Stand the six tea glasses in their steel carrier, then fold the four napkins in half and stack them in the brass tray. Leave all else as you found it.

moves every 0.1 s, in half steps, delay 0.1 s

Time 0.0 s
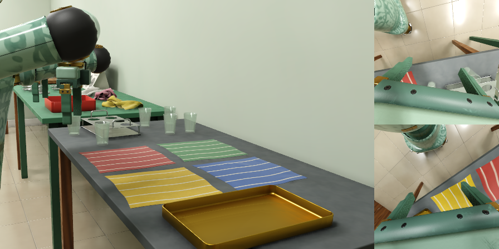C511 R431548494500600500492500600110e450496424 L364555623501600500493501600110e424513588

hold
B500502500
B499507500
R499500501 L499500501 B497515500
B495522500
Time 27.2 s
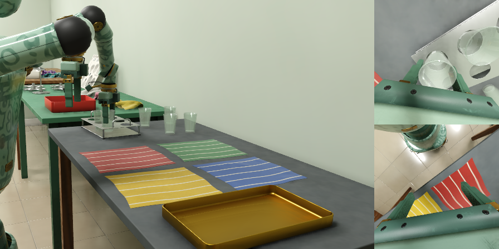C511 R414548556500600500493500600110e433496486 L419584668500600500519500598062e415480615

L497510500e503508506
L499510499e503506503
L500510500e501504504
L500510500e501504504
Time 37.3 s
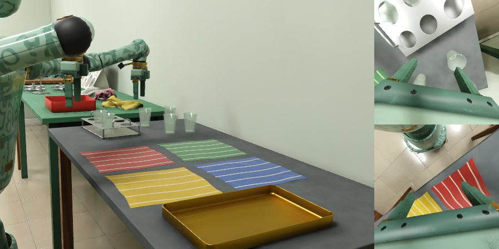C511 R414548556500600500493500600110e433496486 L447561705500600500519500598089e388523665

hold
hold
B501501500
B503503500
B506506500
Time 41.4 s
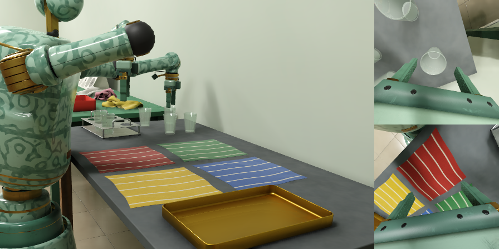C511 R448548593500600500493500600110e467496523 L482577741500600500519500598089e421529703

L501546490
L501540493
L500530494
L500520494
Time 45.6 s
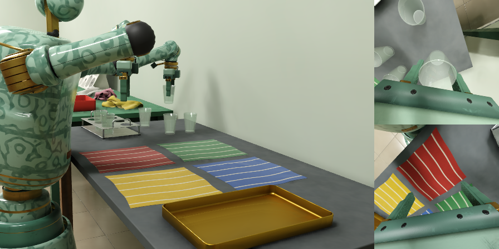C511 R448548593500600500493500600110e467496523 L478559737500600500519500598060e415524706

L416488474
L409500470
L408502468
L408500468
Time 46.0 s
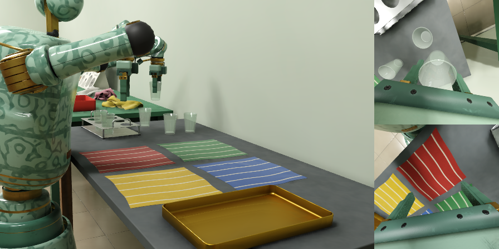C511 R448548593500600500493500600110e467496523 L462557732501600501519499598060e398522711

L408500468
L408500468e398460492
L408500468e402468485
L409500470e406468478
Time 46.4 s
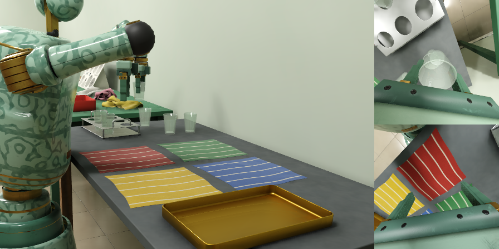C511 R448548593500600500493500600110e467496523 L443557726501600501519499598060e375514711

L409500470e409470472
L409498470e412476467
L411502468497500500500e415482461
L419520471e423494461
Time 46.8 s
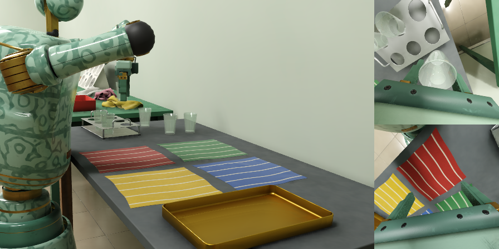C511 R448548593500600500493500600110e467496523 L424557719500600501519499598060e355508706

L433538476e438506467
L460552486e465516482
L486556494e487518496
L499548499e500516503
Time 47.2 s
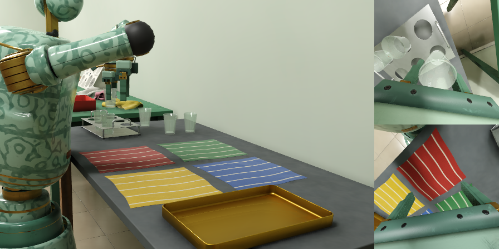C511 R448548593500600500493500600110e467496523 L413568716500600500519500598060e342510699

L499534499
L499516499
hold
hold
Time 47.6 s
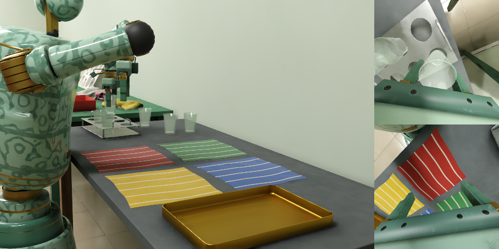C511 R448548593500600500493500600110e467496523 L413573716500600500519500598060e342512699

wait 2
L499500501
L500506503
L501508504
L501508504
L500508503
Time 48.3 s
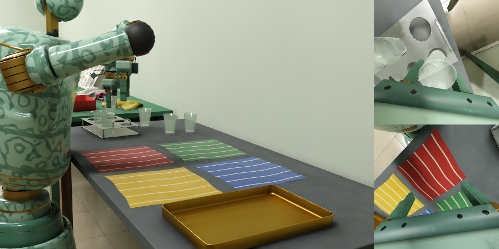C511 R448548593500600500493500600110e467496523 L413574716500600500519500598060e342512699

L500510500
L499510499
L499510499
L500510500
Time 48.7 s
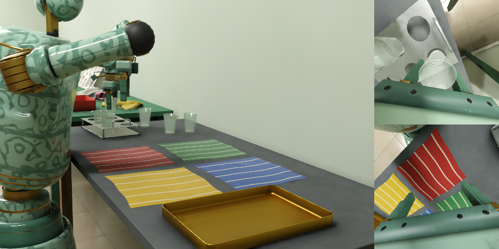C511 R448548593500600500493500600110e467496523 L413576717500600500519500598060e343513700

L500510500
L500508500
L499508499
L499510499
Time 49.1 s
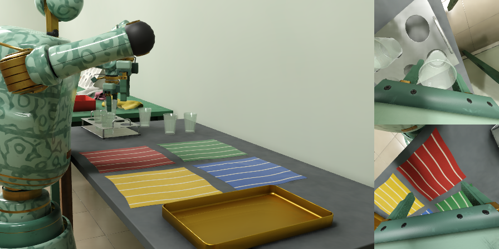C511 R448548593500600500493500600110e467496523 L413579717500600500519500598060e343513700

L499510499
L500510500e501510501
L500510500
L499510499
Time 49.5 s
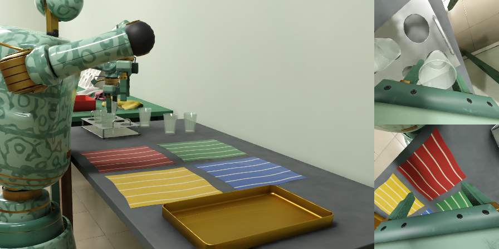C511 R448548593500600500493500600110e467496523 L413581717500600500519500598060e343514700

L499510499
L499510499
L500510500
L500508500
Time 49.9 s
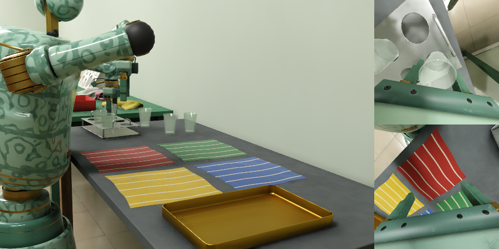C511 R448548593500600500493500600110e467496523 L413584716500600500519500598060e343515700

L497508500
L497510500
L500510500
L500510500
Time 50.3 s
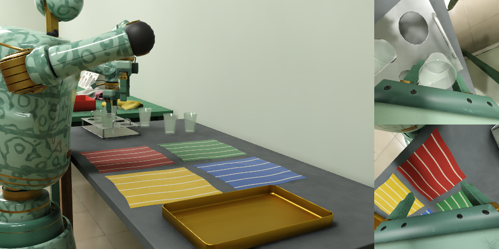C511 R448548593500600500493500600110e467496523 L413586717500600500519500598060e344516700

L499498499
L499498499
hold
hold
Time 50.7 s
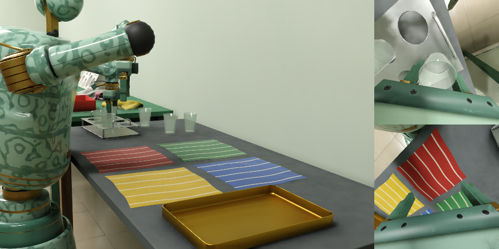C511 R448548593500600500493500600110e467496523 L413586717500600500519500598060e344515701

hold
hold
L500498500500500500528
hold
hold
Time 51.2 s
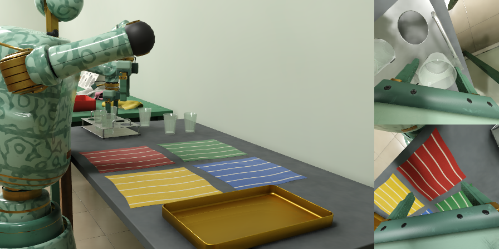C511 R448548593500600500493500600110e467496523 L414586717500600500519500598088e344515701

hold
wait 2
L500480500
L500456500
L500430500e494482494
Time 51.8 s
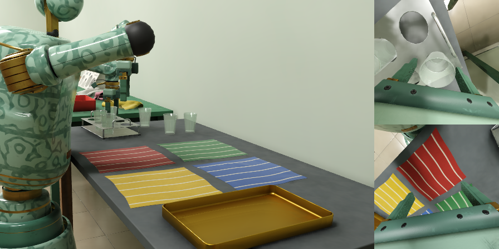C511 R448548593500600500493500600110e467496523 L414582717500600500519500598088e343514700

L506416497499500501500e501478499
L532426493e524480513
L562448488e554486528
L583474484e574498536
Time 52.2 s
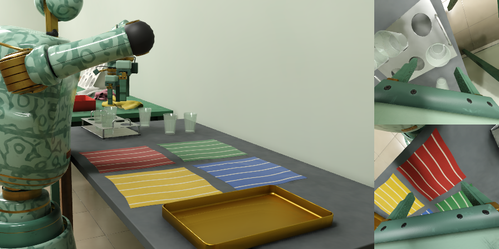C511 R448548593500600500493500600110e467496523 L418568716500600500519500598088e345510701

L592492481e587512538
L595500481
L595500481501500499500
L596500479
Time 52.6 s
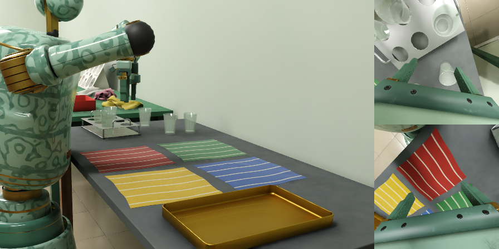C511 R448548593500600500493500600110e467496523 L438566712499600499519501598088e363512709

L595500478
L593500480
L593498480
L593498480
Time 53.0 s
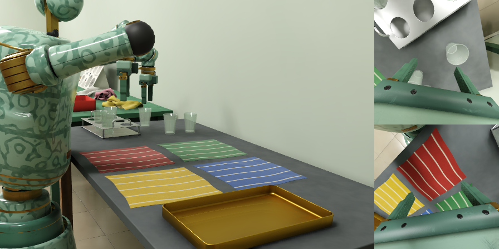C511 R448548593500600500493500600110e467496523 L458566707500600499519501598088e383518712

L595500481
L595498481
L595498481e595512472
L593498480e593506465
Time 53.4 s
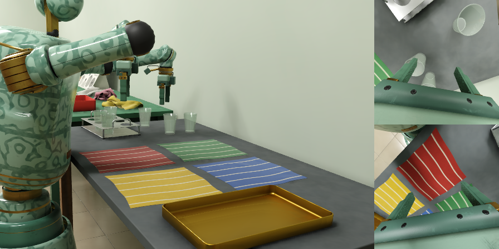C511 R448548593500600500493500600110e467496523 L478566703499600498519502598088e405525710

L595498481504500499500
L595498481
L590500482
L573510485
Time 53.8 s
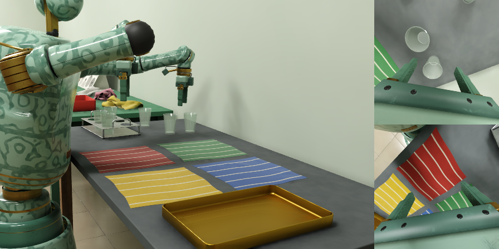C511 R448548593500600500493500600110e467496523 L499566699499600499519501598088e426527700

L554522491
L528528497
L510528501
L500518503
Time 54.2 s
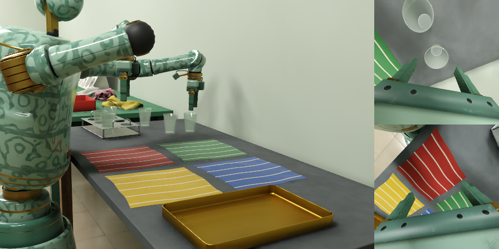C511 R448548593500600500493500600110e467496523 L509572697499600499519501598088e437528691

hold
hold
hold
L497510500
L496524499
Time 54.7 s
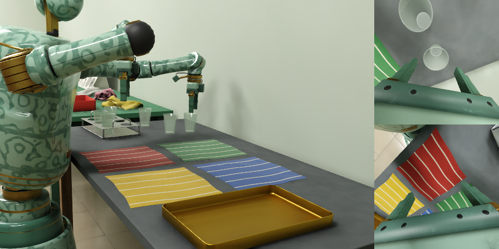C511 R448548593500600500493500600110e467496523 L509573697500600500519500598088e437529692

L496538499
L496546499
L496546499
L496538499
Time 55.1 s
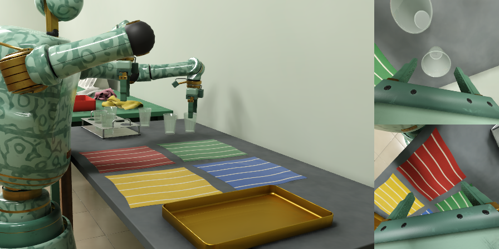C511 R448548593500600500493500600110e467496523 L508581697500600500519500598088e436533692

L497528497
L497520497
L499510499
hold
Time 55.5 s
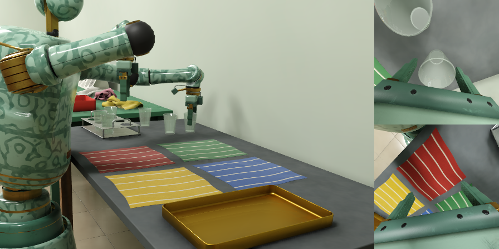C511 R448548593500600500493500600110e467496523 L508588697500600500519500598088e435536692

hold
L499498499500500500497
hold
L499498501500500500497
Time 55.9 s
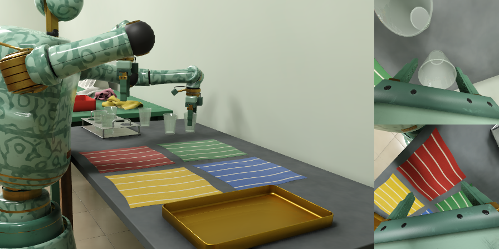C511 R448548593500600500493500600110e467496523 L508588696500600500519500598085e435536692

L499498501
L500498500500500500497
L499498499
L499498499500500500497
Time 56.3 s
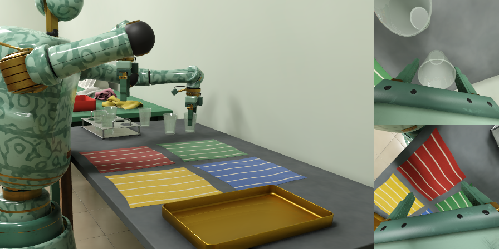C511 R448548593500600500493500600110e467496523 L508588697500600500519500598079e435536692

hold
L500500500500500500497
hold
L499498499500500500497
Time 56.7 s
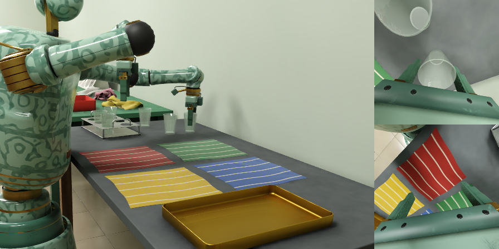C511 R448548593500600500493500600110e467496523 L508588697500600500519500598073e435536692

hold
L499498501500500500497
hold
L499498499500500500497
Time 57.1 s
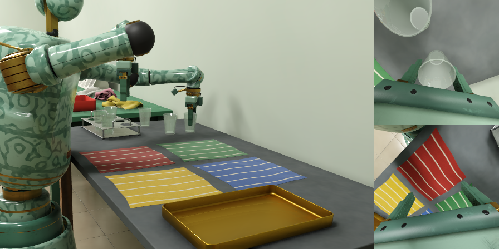C511 R448548593500600500493500600110e467496523 L508588697499600500519500598067e435536692

L499498499
L499498499500500500497
hold
L500500500500500500497
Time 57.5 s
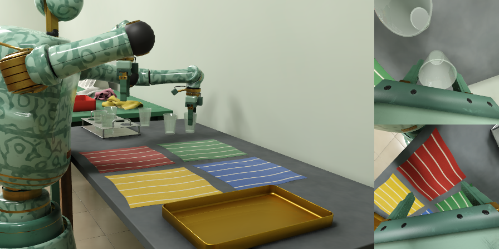C511 R448548593500600500493500600110e467496523 L507588697499600500519500598061e435536692

hold
L499500501500500500497
hold
L500500500500500500497
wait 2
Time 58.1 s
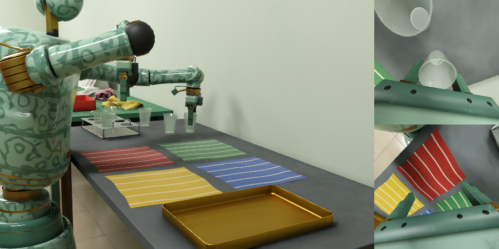C511 R448548593500600500493500600110e467496523 L508588697499600500519501598061e435536691

L500480500
L500458500
L499432499
L499416499
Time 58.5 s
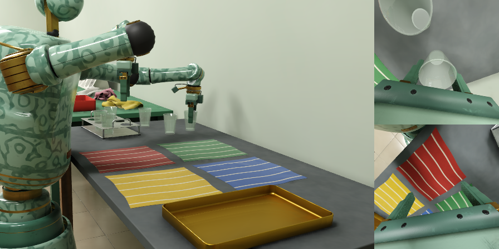C511 R448548593500600500493500600110e467496523 L508584697499600500519501598061e436534692

L499406499
L494408500
L476422502
L453438502499500499500
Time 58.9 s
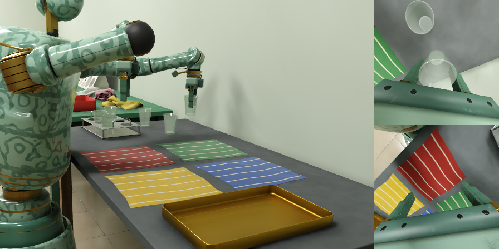C511 R448548593500600500493500600110e467496523 L507566697499600500519500598061e436526693

L429466503
L414488502
L407500501
L405500502
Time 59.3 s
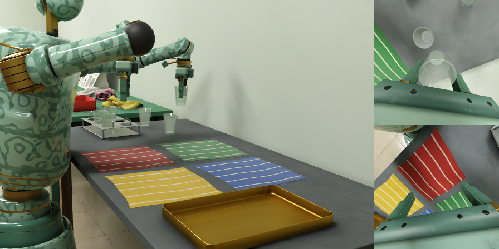C511 R448548593500600500493500600110e467496523 L491557697501600500519500598061e419523704

L405500502
L405500502
L405500502
L407500501
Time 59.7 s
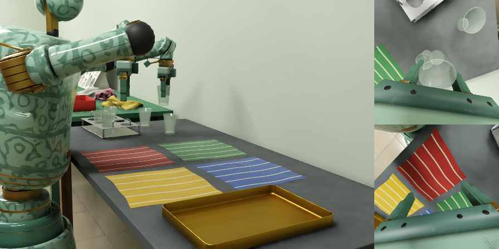C511 R448548593500600500493500600110e467496523 L474557698501600500519500598061e404521710

L407500501
L407500504
L407500504
L405498502
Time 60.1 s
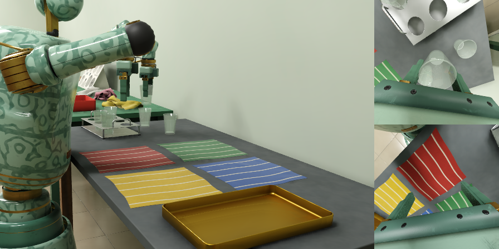C511 R448548593500600500493500600110e467496523 L452557698501600500519500598061e379517712

L407498501e404486487
L407502501e405492479
L418520501499500501500e414498477
L432540501
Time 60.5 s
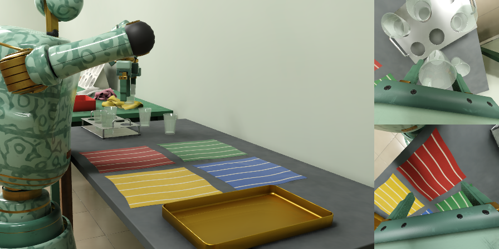C511 R448548593500600500493500600110e467496523 L433558699500600500519500598061e359515708

L460552500
L484556502
L497548500
L499534499
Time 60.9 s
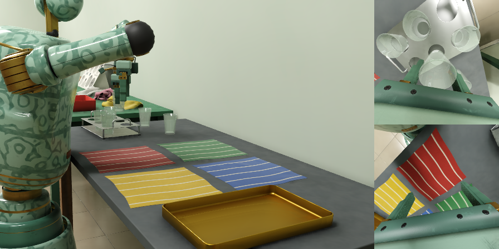C511 R448548593500600500493500600110e467496523 L426569699500600500519500598061e353516706

L499516499
hold
hold
hold
L499502499
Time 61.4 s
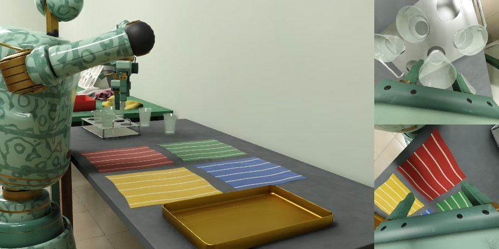C511 R448548593500600500493500600110e467496523 L426573699500600500519500598061e353517706

L497508497
L494510497e496510499
L496510499
L499508499
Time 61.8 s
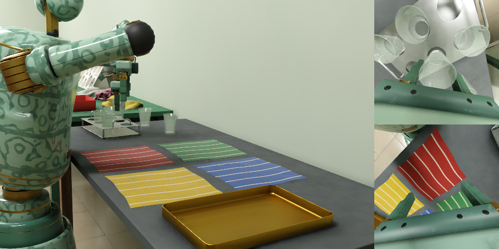C511 R448548593500600500493500600110e467496523 L425574699500600500519500598061e353517706

L499510499
L499510499
L500510500
L500510500
